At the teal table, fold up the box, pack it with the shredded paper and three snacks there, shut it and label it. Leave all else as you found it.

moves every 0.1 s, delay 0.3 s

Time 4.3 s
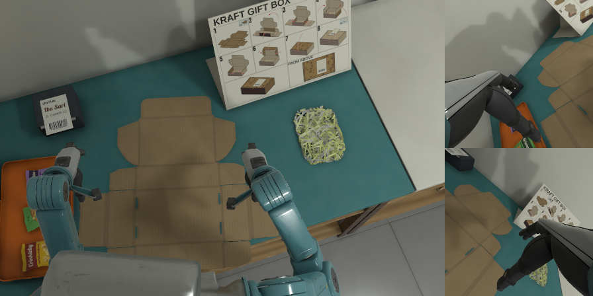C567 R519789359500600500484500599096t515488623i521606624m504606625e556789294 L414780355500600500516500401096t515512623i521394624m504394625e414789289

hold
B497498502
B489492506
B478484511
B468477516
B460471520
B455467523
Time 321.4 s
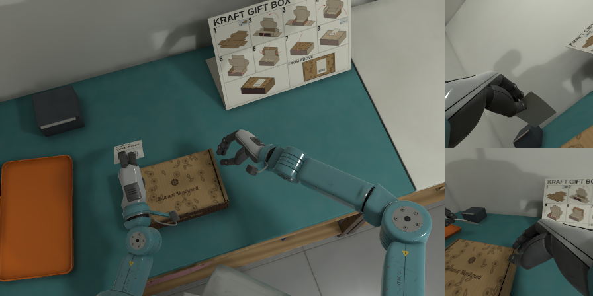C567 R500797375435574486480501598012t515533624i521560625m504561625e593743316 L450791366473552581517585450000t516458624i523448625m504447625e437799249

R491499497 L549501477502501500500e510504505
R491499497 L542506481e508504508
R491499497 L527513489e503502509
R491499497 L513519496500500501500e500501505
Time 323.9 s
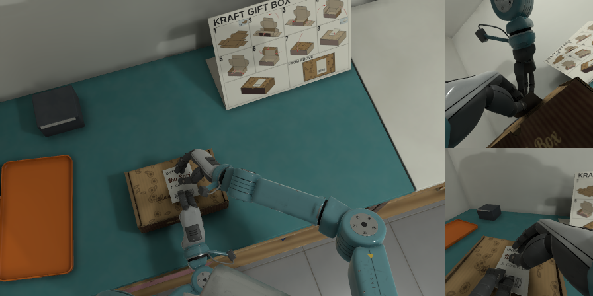C567 R472806363435574485478500598012t515533624i521560625m504561625e572760313 L477808350473550582515587452000t515458624i520448625m504447625e439800251

hold
R500503499499500500500
R500504499
R500505499
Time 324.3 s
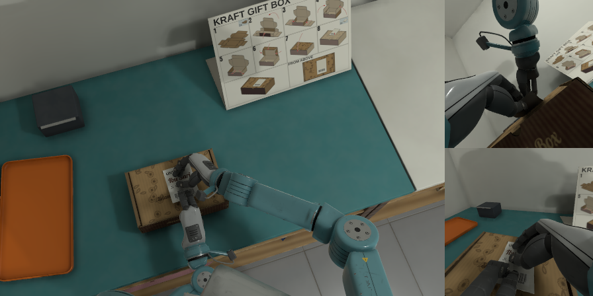C567 R472810364435574486478499598012t515533624i521560625m504560625e572761312 L477808350473550582515587452000t516458624i520448625m504447625e439800251

R500506499m499502502
R501506499
Rm499503502
R501506499
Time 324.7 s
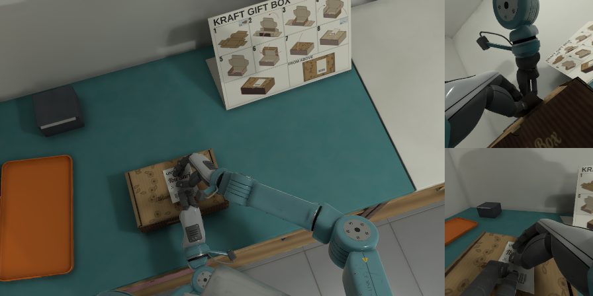C567 R472810364434574486478499598012t515533624i521560625m504559624e571762312 L477808351473550582515587452000t515458624i520448625m504447625e439800251

hold
Rm499504503
Rm499505503
hold
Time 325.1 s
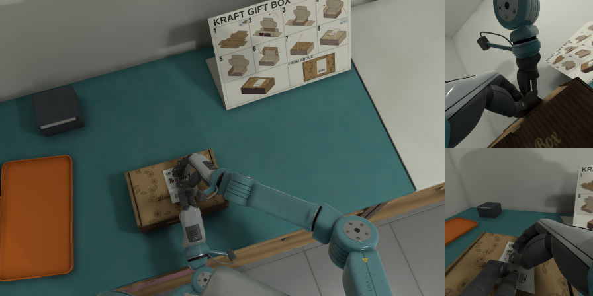C567 R472810364434574486478499597011t515533624i521560625m504559624e572762312 L477808350473550582515587452000t516458624i520448625m504447625e439800251

R501507499 Lt501489495i500509495m500504498
Rm500506503 L500499501t500496499i500503499m500501500
L500498501t500501500i500499500m500499500
Rm499507504 L500497501t500501500i500499500m500498500
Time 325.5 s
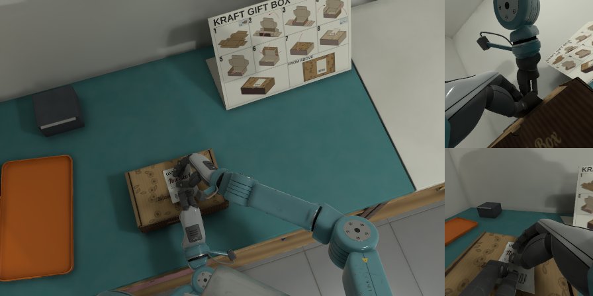C567 R472810364434574486478499597011t515533624i521560625m504559624e572762312 L477808350473550582515587452000t515458624i520448625m504447625e439800251

L500497501t500502500i500498500m500498500
Rt499500500 L500497500t501502500i500497500m500497500
Rm499508504 L500497500t501505500i500493500m500494500
Lt501510499i500490500m500491500
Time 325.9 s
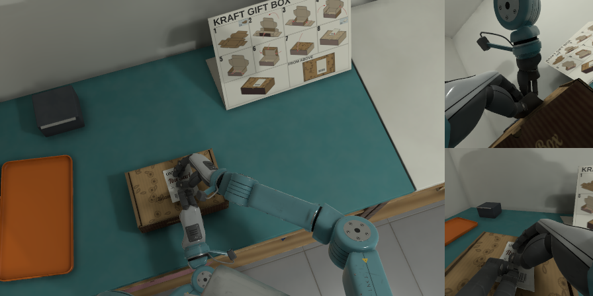C567 R472810364434574486478499598011t516533624i521560625m504559625e572762312 L477807351473550582515587452000t515461624i520447625m504446625e439800251

Rm499509504 L500499499t500511499
Lt500509500i501493501m500495501
Rt499498500m499510504 Lt500505499i501494501
Rt499498500 Li501493501
